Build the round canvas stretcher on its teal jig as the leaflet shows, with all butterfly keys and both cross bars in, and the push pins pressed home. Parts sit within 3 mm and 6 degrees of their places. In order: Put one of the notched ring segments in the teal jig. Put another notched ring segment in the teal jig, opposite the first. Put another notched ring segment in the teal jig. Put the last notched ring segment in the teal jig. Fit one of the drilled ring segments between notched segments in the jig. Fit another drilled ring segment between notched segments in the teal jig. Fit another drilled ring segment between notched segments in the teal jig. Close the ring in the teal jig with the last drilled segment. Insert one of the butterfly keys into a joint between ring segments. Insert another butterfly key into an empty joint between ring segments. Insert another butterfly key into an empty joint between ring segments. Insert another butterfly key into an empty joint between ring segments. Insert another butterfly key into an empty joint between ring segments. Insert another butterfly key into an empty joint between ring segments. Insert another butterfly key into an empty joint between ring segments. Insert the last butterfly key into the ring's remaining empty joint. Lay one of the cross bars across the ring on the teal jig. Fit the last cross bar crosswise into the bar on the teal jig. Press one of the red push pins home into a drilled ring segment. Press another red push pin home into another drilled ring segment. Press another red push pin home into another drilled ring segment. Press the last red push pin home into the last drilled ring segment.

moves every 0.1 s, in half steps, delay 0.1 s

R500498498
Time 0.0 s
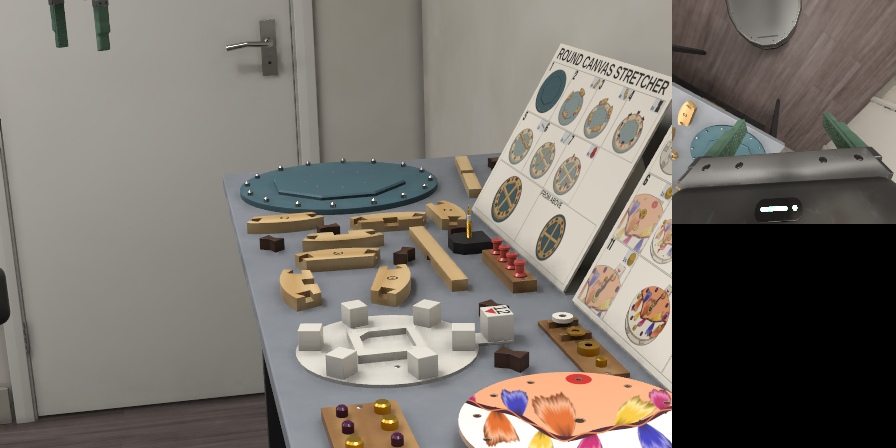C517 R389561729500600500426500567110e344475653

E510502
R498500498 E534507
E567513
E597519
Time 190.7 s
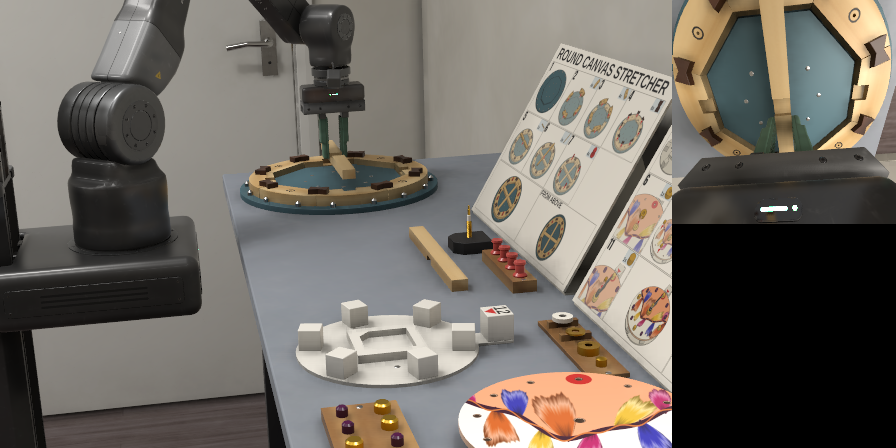C517 R495618744500600500401500485021e448490704

R499506498
hold
hold
hold
hold
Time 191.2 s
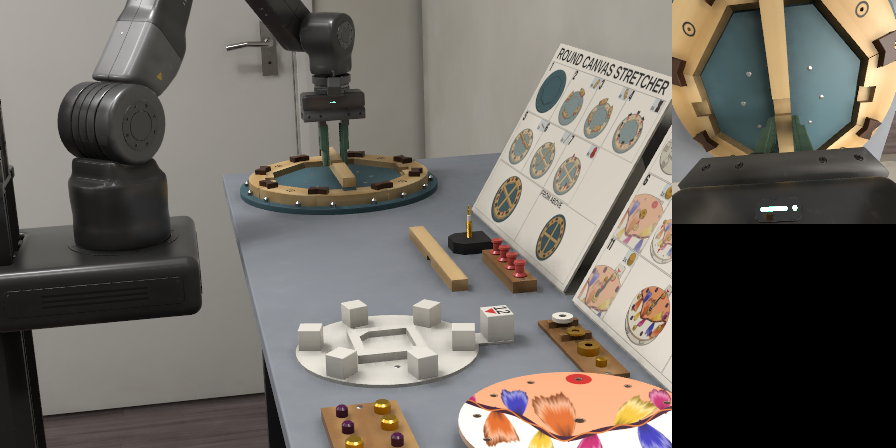C517 R495620744500600500401500485021e449491705

hold
R499502498
R498506499
R498508499
R499506498
R501504498
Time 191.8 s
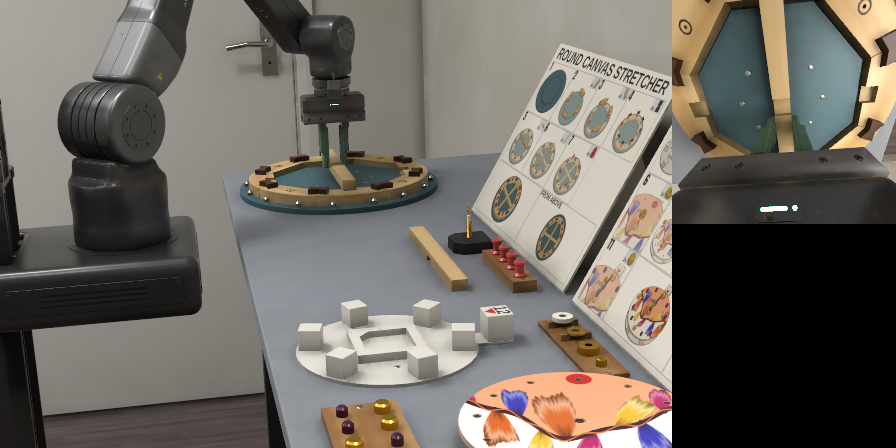C517 R495622744500600500401500485021e449492706

hold
R502502499
R502504499
R501506498
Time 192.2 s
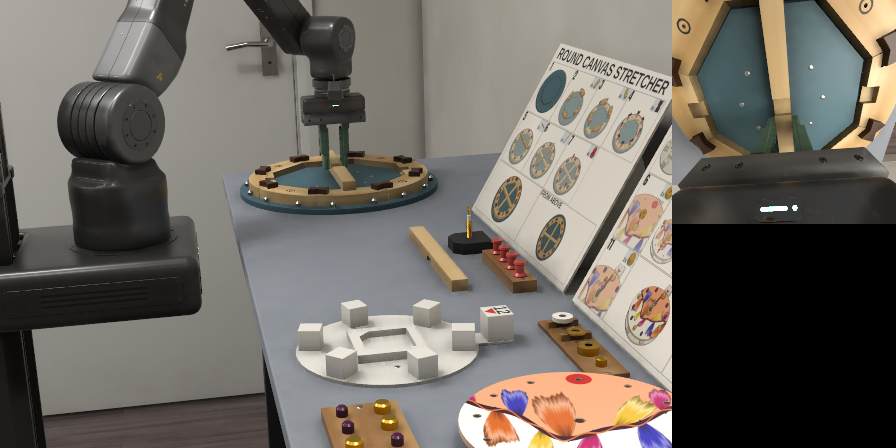C517 R495622744500600500401500485021e449492706

R499506498
R497506497
R499506498
R499504498
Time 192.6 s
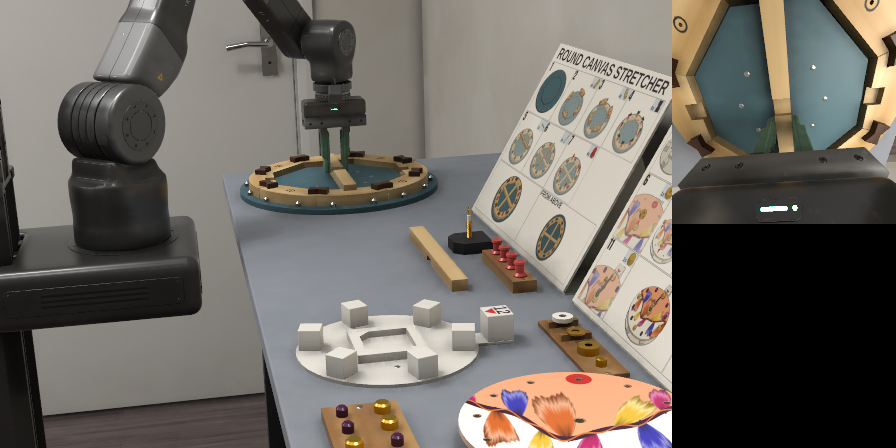C517 R495624744500600500401500485021e450493708

hold
R499500498
hold
R499500498500500500510
R499500498500500500508
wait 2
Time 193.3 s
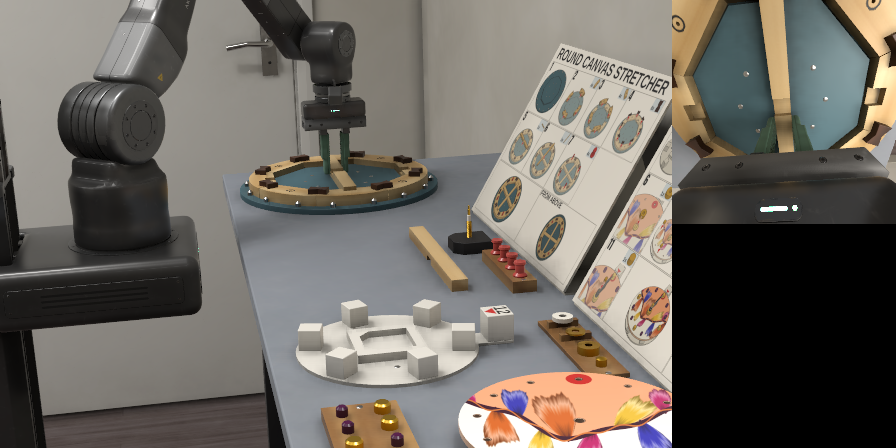C517 R495624744500600500401500485028e450493708

hold
hold
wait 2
R499480498
R499462498
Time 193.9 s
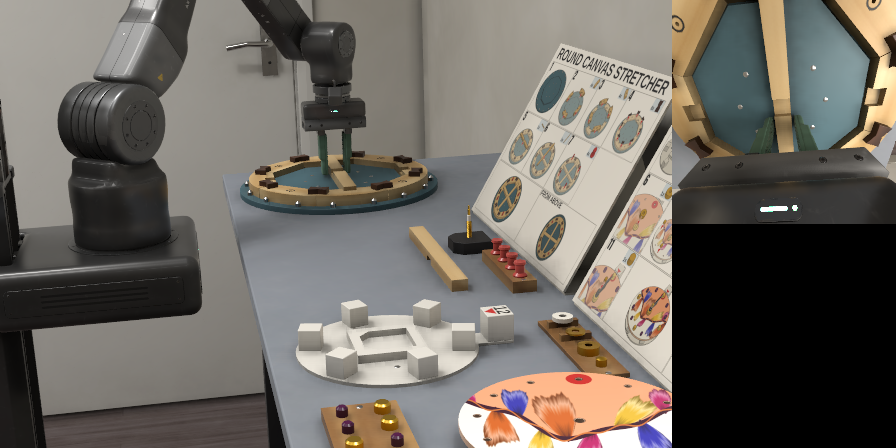C517 R495624744500600500401500485029e450493708

R501448490
R504442480500500500503
R511460457
R517486434
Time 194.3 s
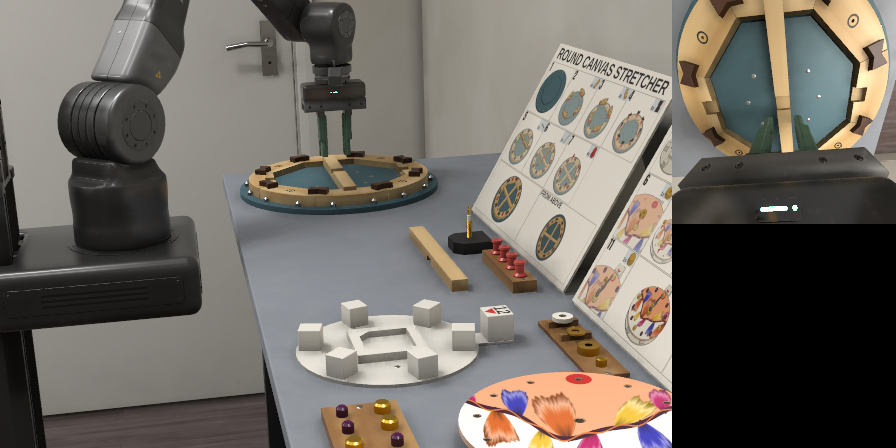C517 R496614742500600500401500485029e447488701

R524498413
R525498401
R526498397
R526498397
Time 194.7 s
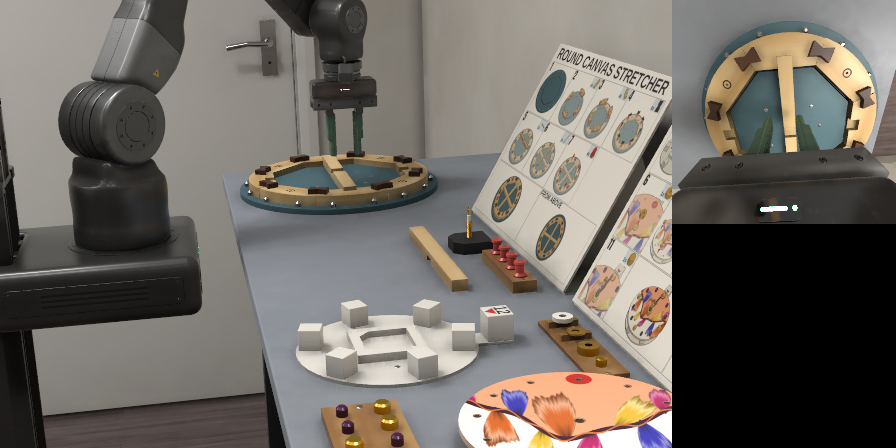C517 R501612722500600500401500485032e449484689

R527500395
R527500395
R528498398
R526498397
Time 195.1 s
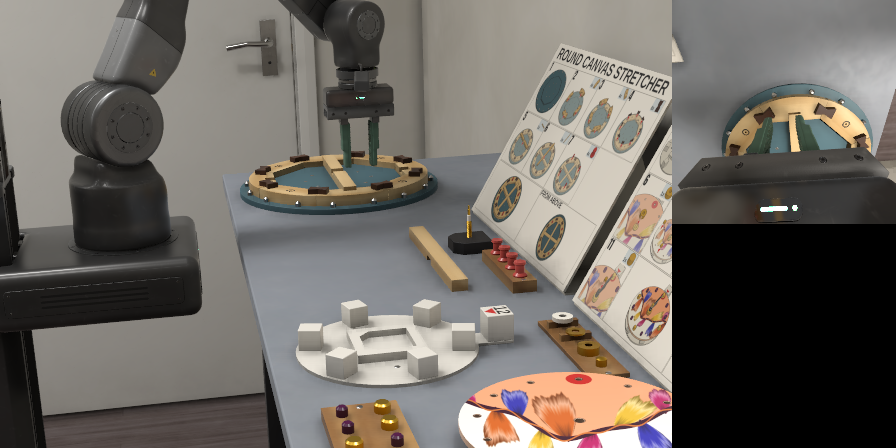C517 R507612702500600501401500485032e451482682

R526500397
R528500398
R528498398
R527498395
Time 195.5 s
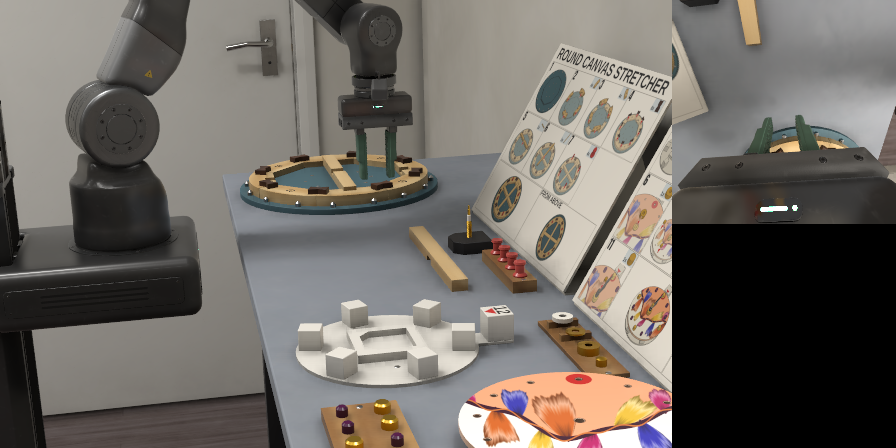C517 R514612677500600501401500485032e456482670

R527500395
R528500398
R528500398
R528500398
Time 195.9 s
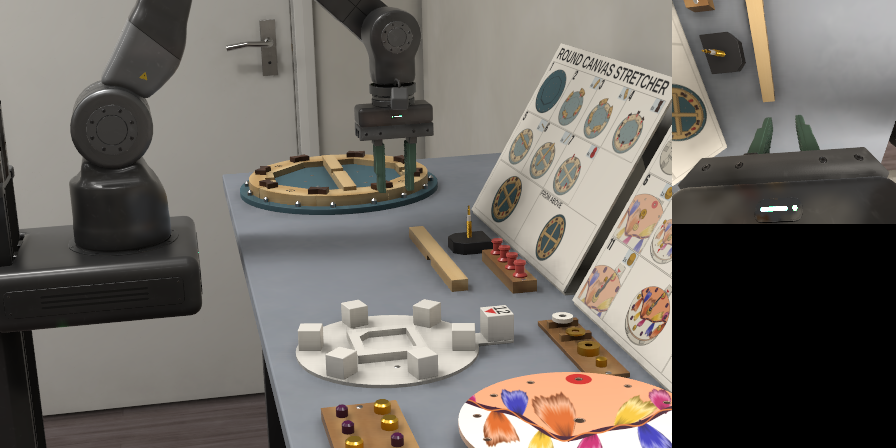C517 R520612654500600501401500485032e461483660

R528498398
R526498397
R528498398
R528500400
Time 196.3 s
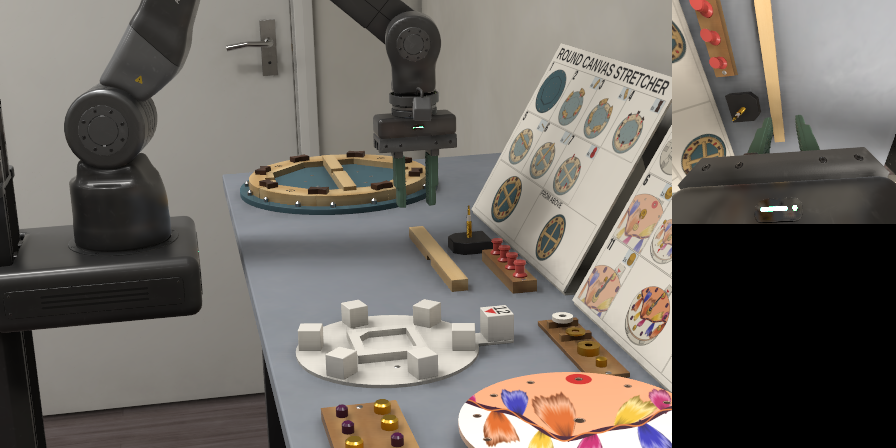C517 R526612631500600501401500485032e467486650

R525500403
R522502411
R518512432
R511524455
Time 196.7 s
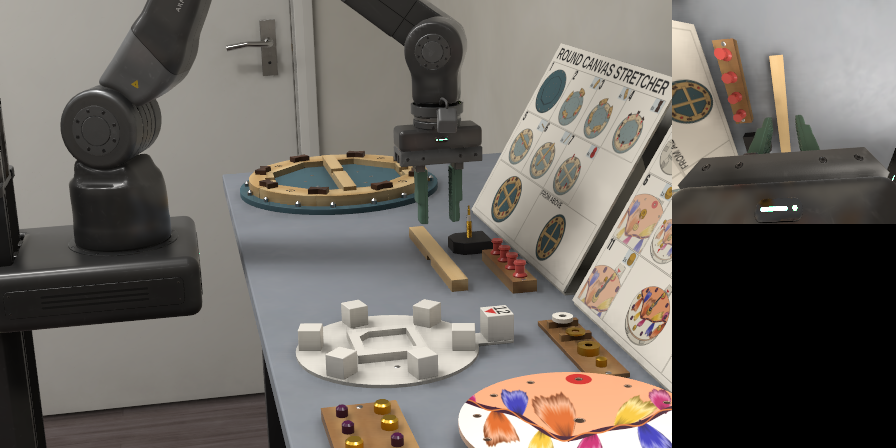C517 R531612612500600501401500485032e472490642

R504534478
R500540494
R498532501
R497518503
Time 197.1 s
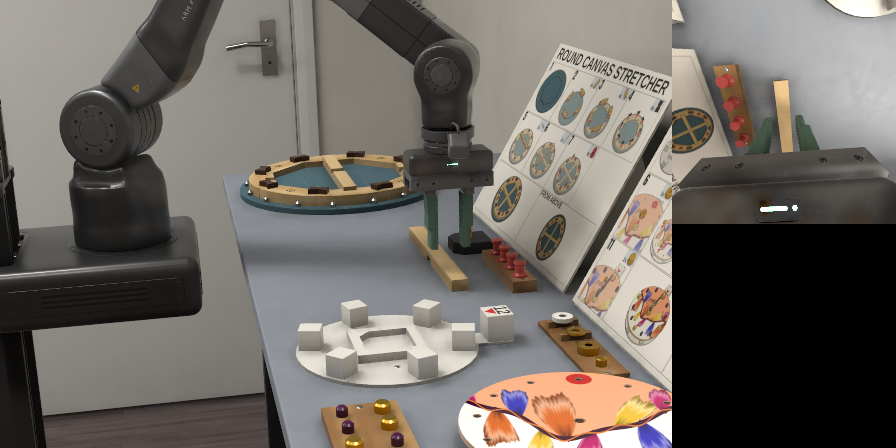C517 R533621606500600500401500485032e478495637

hold
hold
hold
hold
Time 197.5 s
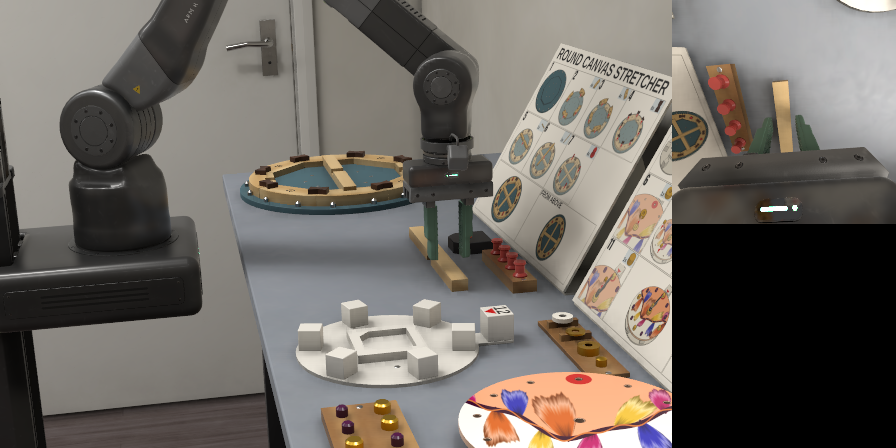C517 R533622606500600500401500485032e479496638

hold
R499498504
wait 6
R497500510
R494502521
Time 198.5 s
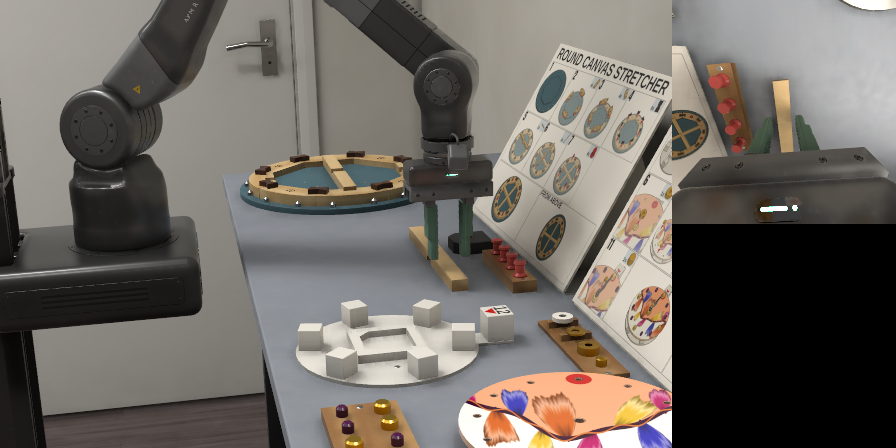C517 R533622606500600500401500485032e479496638

R491502539
R489504551
R491508545
R494510527
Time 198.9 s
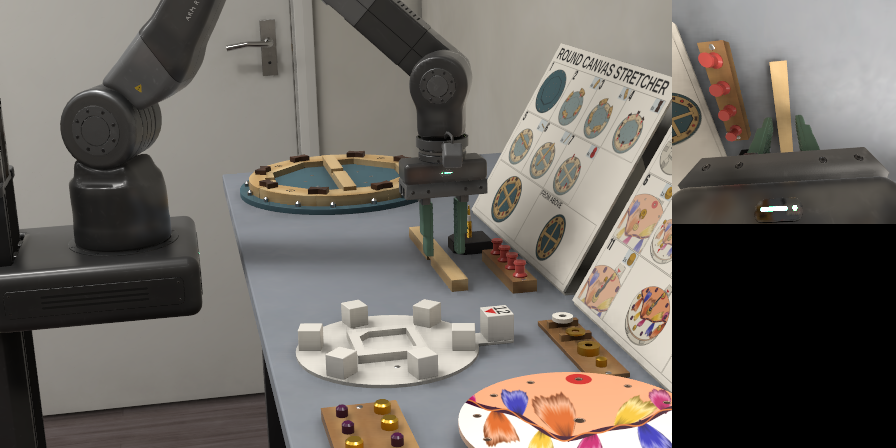C517 R532623614500600500401500485032e478494642

R497516512
R497522503
R498518501
R498510501
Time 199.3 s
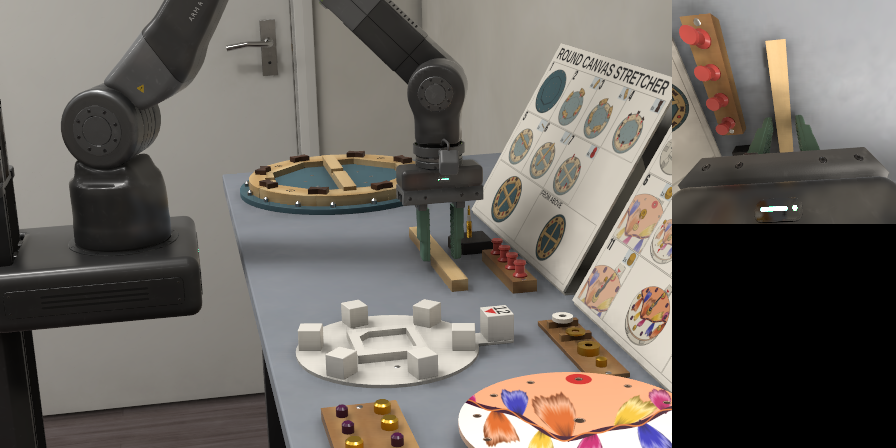C517 R531628617500600500401500485032e481496643

hold
hold
R498498501500500500468
hold
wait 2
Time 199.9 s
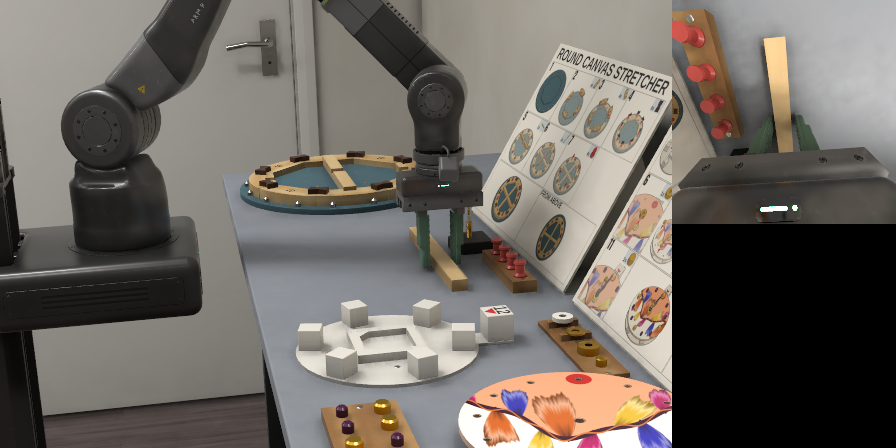C517 R531629617500600500401500485032e481496643

hold
hold
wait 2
R498480499
R498458501
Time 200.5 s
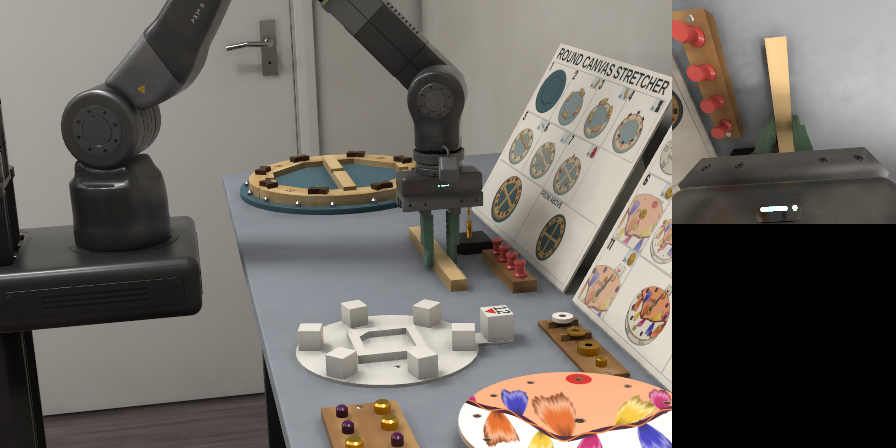C517 R531628617500600500401500485021e480496643

R496430505
R494416513500504500500
R488436534500514500500
R479468556500522500500
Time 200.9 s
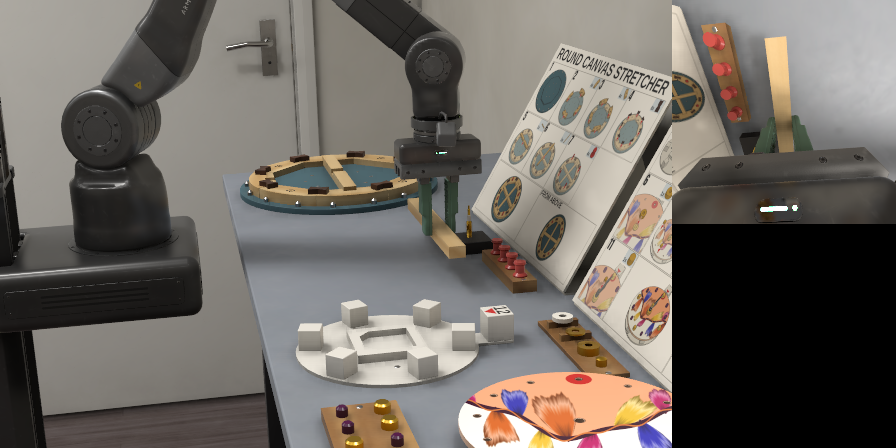C517 R531615619500600500401500486021e472490645

R471488577500528500500
R467494590500532500500
R465498596500536500500
R465500598502536501500
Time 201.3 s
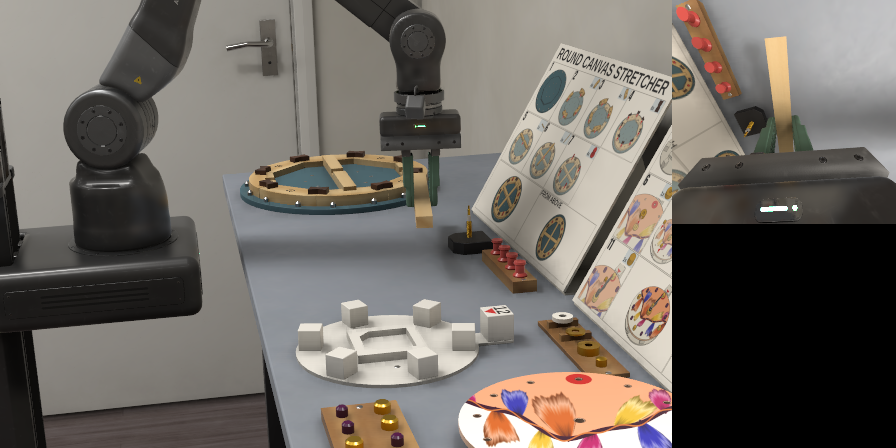C517 R524611637500600499401500511021e463484656

R465498596502536499500
R463498596502536501500
R463498596502536501500
R465500596502536501500
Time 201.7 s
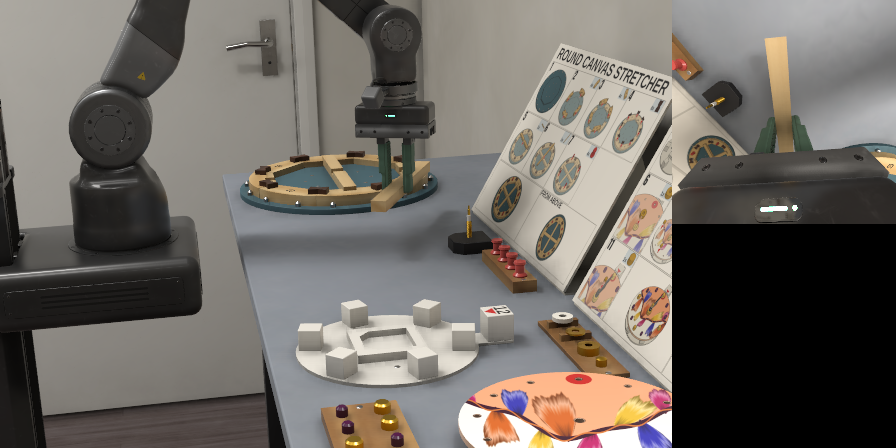C517 R517611659500600500407500538021e456481665

R465498598502538501500
R465498598500538500500
R465500596500536500500
R465500596502536501500
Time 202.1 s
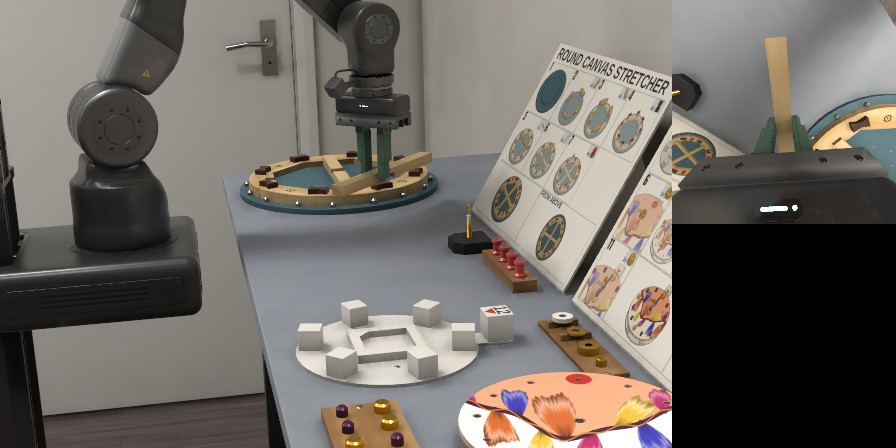C517 R510611678500600499420501560021e452480671

R465498596502536499500
R467498597502536499500
R467498597502536501500
R467498597502536501500
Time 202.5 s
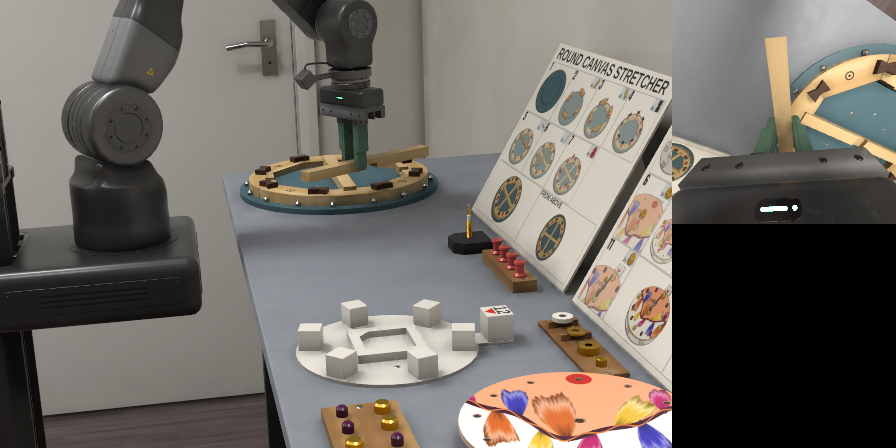C517 R502611702500600499442501582021e446481682

R465500596502536501500
R465500596502536501500
R468500593502536501500
R470500587502534501500
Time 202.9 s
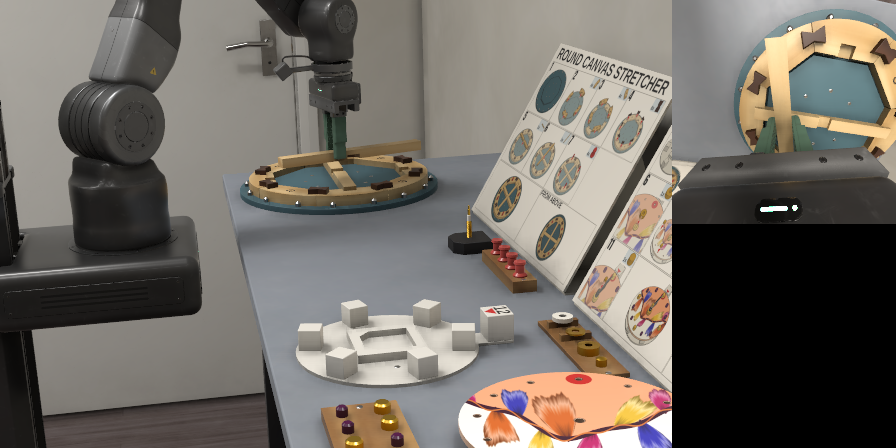C517 R494611723500600499467501594021e443483691

R476508566502526501500
R485518544502516501500
R494526521502508501500
R498530506
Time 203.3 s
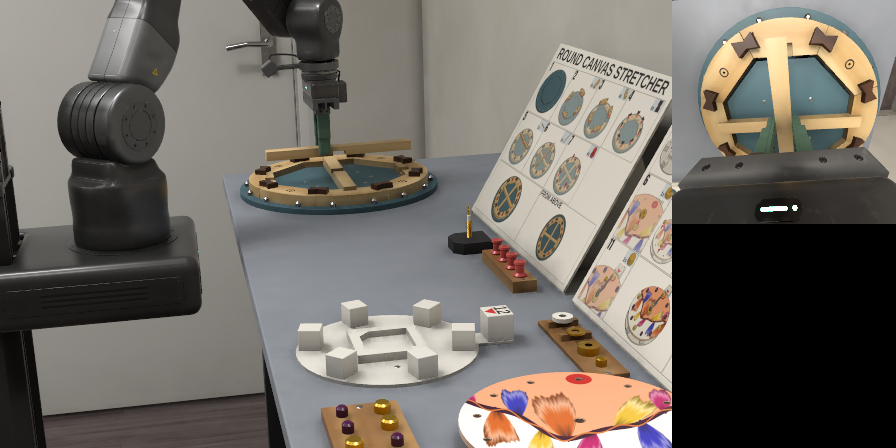C517 R490614736500600500484500599021e444486698

R498524499
R499512498
R499504498
hold
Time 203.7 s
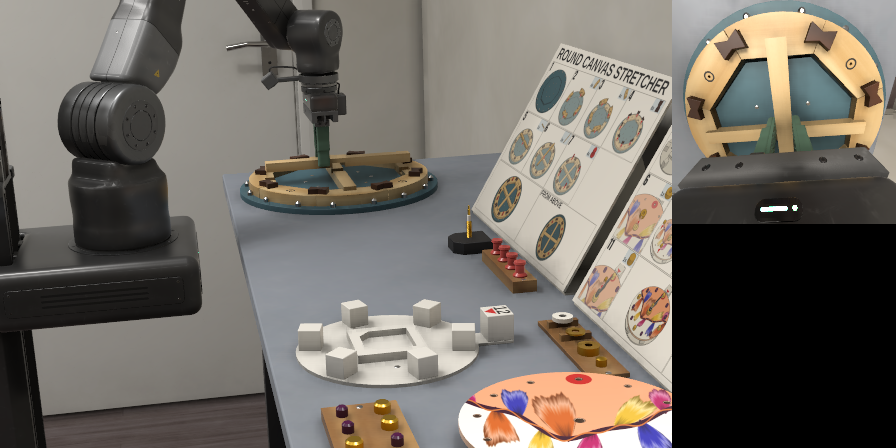C517 R490618737500600500484500599021e445487700

hold
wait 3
R502498494
hold
hold
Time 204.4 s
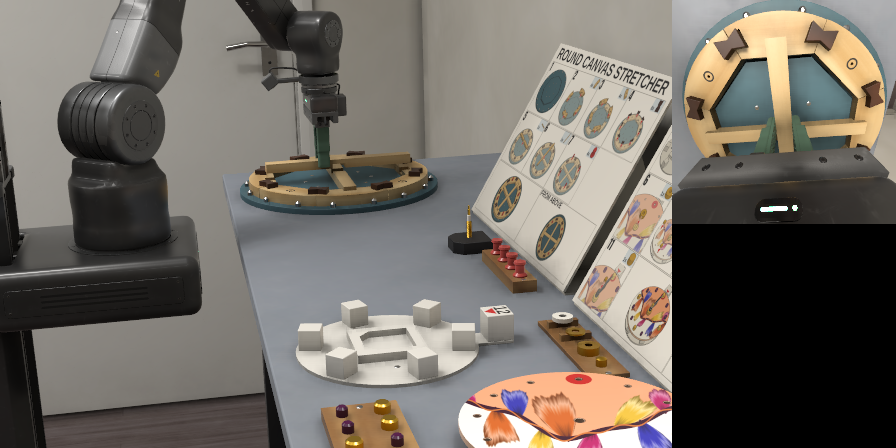C517 R490619736500600500484500599021e445487700

hold
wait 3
R496506499
R496512499
R498512499
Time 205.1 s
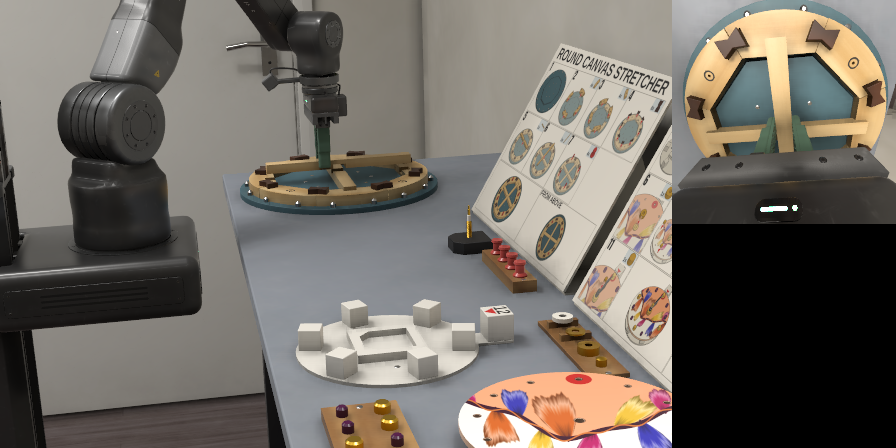C517 R489620736500600500484500599021e446488701

R500508500
R498506499
R499504498
R498502493
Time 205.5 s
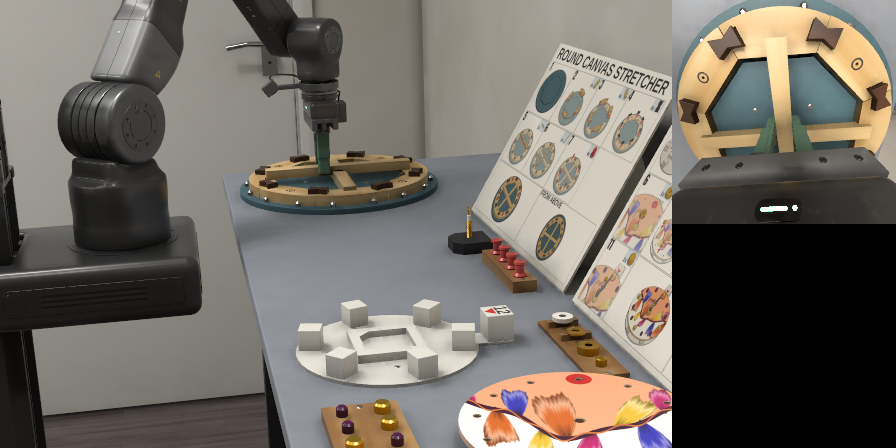C517 R489622737500600500484500599021e446489702

hold
R497502495
hold
R500500500
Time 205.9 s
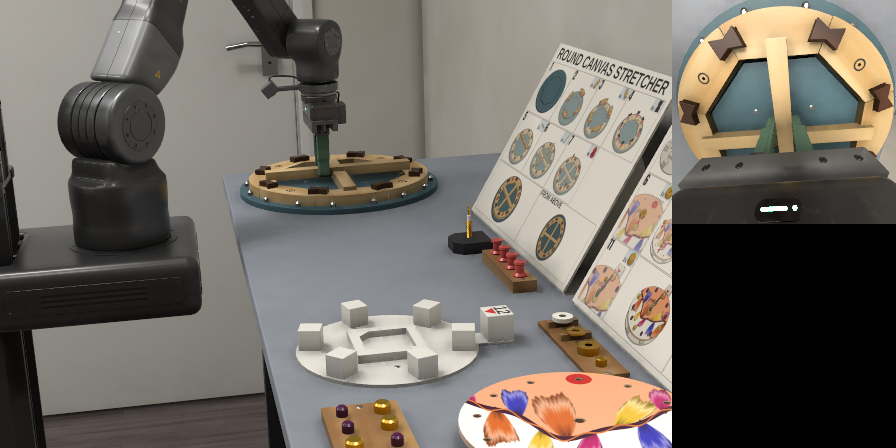C517 R489622736500600500484500599021e446489702

hold
R502500499
hold
hold
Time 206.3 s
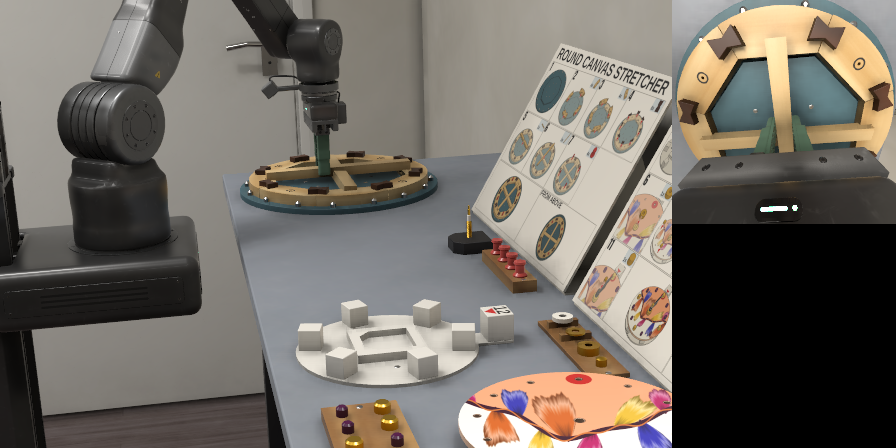C517 R490622736500600500484500599021e446489702

R499500498
R497502497
R499506498
R499506498
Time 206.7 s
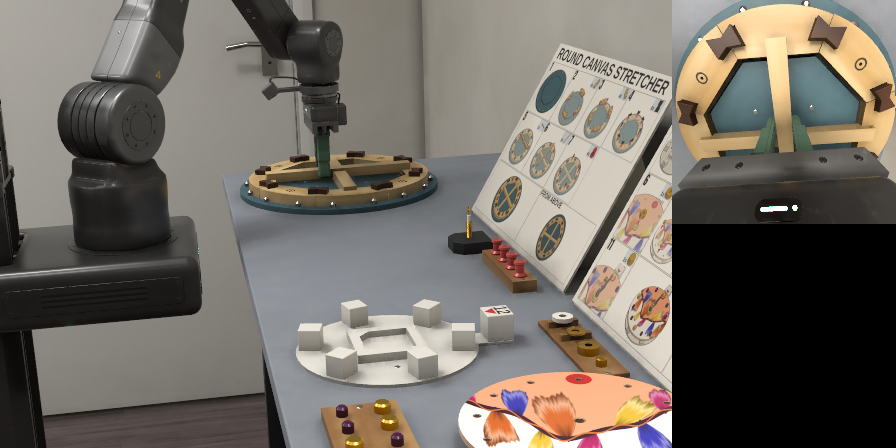C517 R489623736500600500484500599021e447489703

R500506500
hold
hold
hold
R499500498501500498510
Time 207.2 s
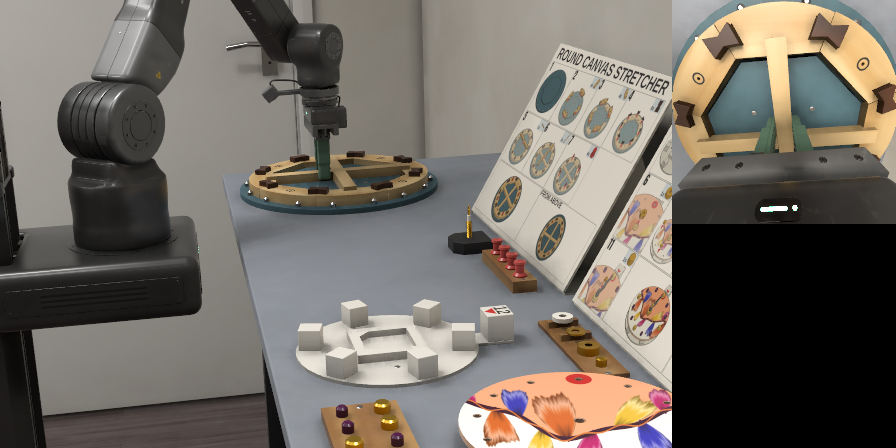C517 R489624736500600500484500599021e447490704

R499500498501500498508
R499500498500500500500
hold
hold
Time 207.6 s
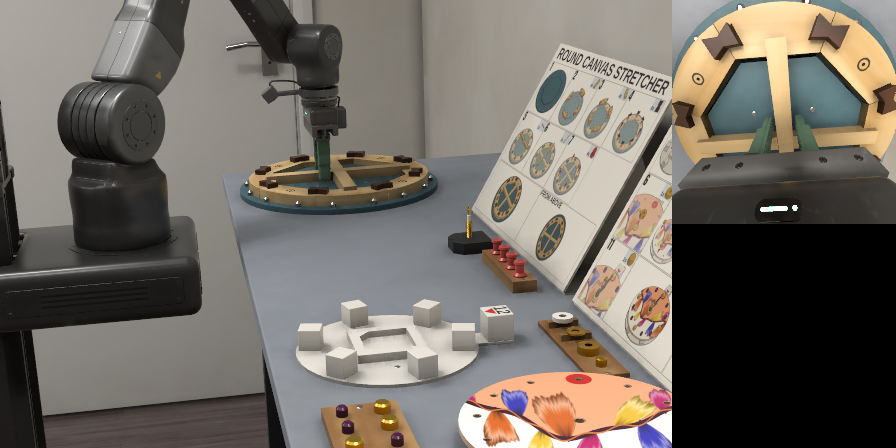C517 R489624736500600500484500599031e447490704

hold
hold
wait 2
R501480498
R501460496
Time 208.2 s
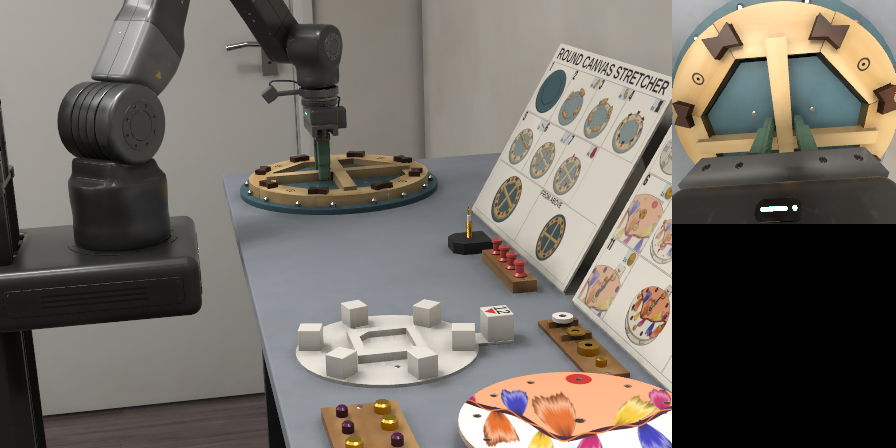C517 R490623737500600500484500599029e447489703

R503444490500498500500
R508438481500496500497
R519456458500492500500
R530480434500486500500
